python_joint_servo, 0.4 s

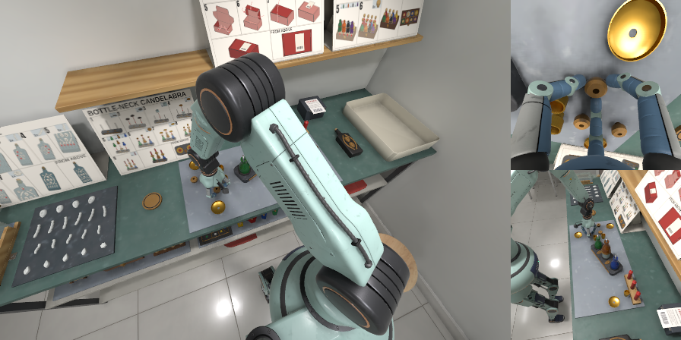R joints -25 44 104 -5 27 -52, 436 217 29, 0 0 -100, 15 99 1, 33, tips 0 -24 146, 21 12 146, -21 12 146. Torso joints 306. Base. Head -20 57. Camera 36 186 746, 51 -19 -84, -35 -94 0
arm.servo_j([-0.443, 0.769, 1.815, -0.085, 0.468, -0.901])
arm.gripper.move(0.033)
arm.move_thumb(0.000, -0.024, 0.146)
arm.move_index(0.021, 0.012, 0.146)
arm.move_middle(-0.021, 0.012, 0.146)
torso.move(0.306)
base.move(0.000, 0.000, 0.000)
head.move(-0.353, 0.997)

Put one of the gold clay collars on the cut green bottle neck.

arm.servo_j([-0.440, 0.771, 1.810, -0.070, 0.475, -0.918])
arm.gripper.move(0.027)
arm.move_index(0.020, 0.011, 0.147)
arm.move_middle(-0.018, 0.010, 0.146)
